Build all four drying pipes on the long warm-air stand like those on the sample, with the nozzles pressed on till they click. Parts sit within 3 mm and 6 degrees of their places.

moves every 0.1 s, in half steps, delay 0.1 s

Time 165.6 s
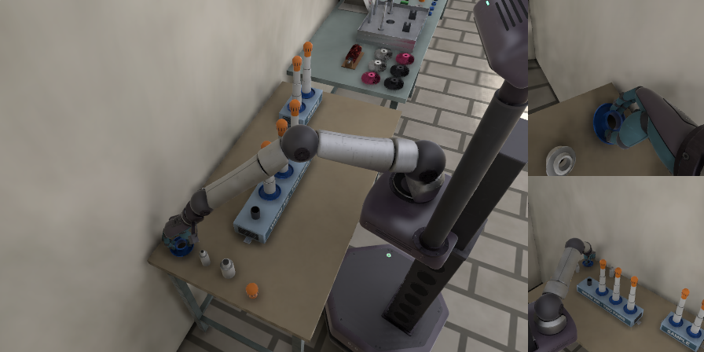C550 R412768407500600500400500497036t515520624i524570625m506571625r490540560l479540554e512669421

R579426527500506500500t502524494l500500498
R597432532500506500500t502525494m500488496r500501497l500501498
R607440536500506500500t502528492i498486496m500487495l500501498
R614446538500506500500t503531491i498485496m500486495
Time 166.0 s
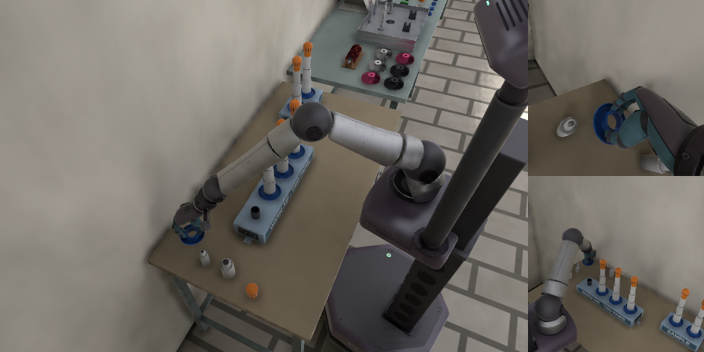C550 R428757413499600500400499501036t515520624i523570625m506571625r490541557l479541552e521649421

R616454540500508498500r500501499l500501499
R618458539500508498500
R618464539500508498500r499501499
R620468539500506498500
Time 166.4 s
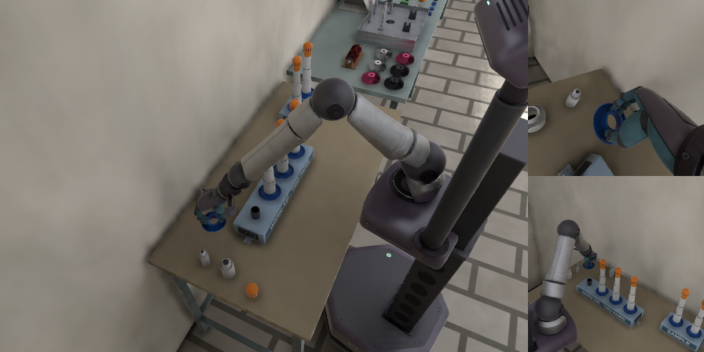C550 R445751419499600500400500505035t515520624i523570625m506571625r490542557l478542551e533633421

R622474539500506498500
R620480541500508498500
R610488538
R595498532500506500500
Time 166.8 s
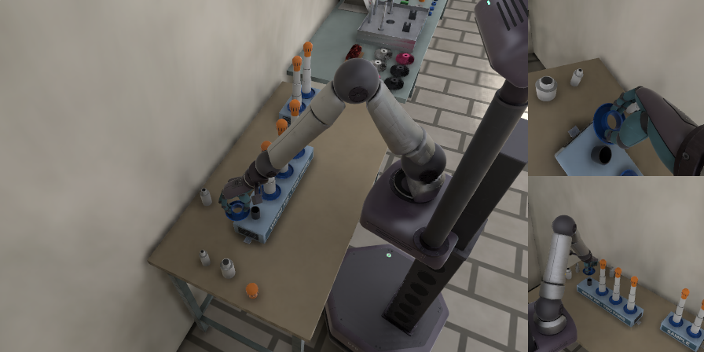C550 R467747426500600500400500510035t515520624i523570625m506571625r490542556l478542551e544624421

R571508523500504500500
R547514516
R524512509
hold
